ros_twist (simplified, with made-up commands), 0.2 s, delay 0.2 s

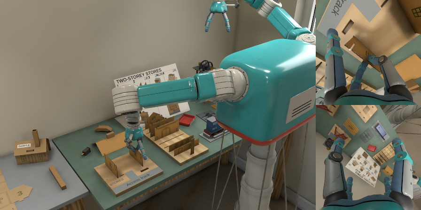R 446 -150 538, 0 0 -100, 0 100 0, 126, tips 0 -73 123, 72 0 123, 0 72 123, -72 0 123. L 392 413 77, 0 0 -100, 3 100 0, 0, tips 0 6 123, 84 0 118, 0 -6 123, -84 0 118. Base. Camera -606 1024 931, 71 -53 -47, -61 -79 -2

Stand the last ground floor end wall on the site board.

right_twist: {linear: {x: 0.000, y: 0.000, z: 0.000}, angular: {x: 0.00, y: 0.00, z: 0.00}}
right_gripper: {position: 0.126}
right_thumb: {thumb_x: 0.000, thumb_y: 0.000, thumb_z: 0.000}
right_index: {index_x: 0.000, index_y: 0.000, index_z: 0.000}
right_middle: {middle_x: 0.000, middle_y: 0.000, middle_z: 0.000}
right_ring: {ring_x: 0.000, ring_y: 0.000, ring_z: 0.000}
left_twist: {linear: {x: 0.001, y: -0.006, z: 0.072}, angular: {x: 0.00, y: 0.00, z: -0.04}}
left_gripper: {position: 0.006}
left_thumb: {thumb_x: 0.000, thumb_y: 0.016, thumb_z: -0.001}
left_index: {index_x: 0.000, index_y: 0.000, index_z: 0.000}
left_middle: {middle_x: 0.000, middle_y: -0.016, middle_z: 0.000}
left_ring: {ring_x: 0.000, ring_y: 0.000, ring_z: 0.000}
cmd_vel: {linear: {x: 0.000, y: 0.000}, angular: {z: 0.00}}
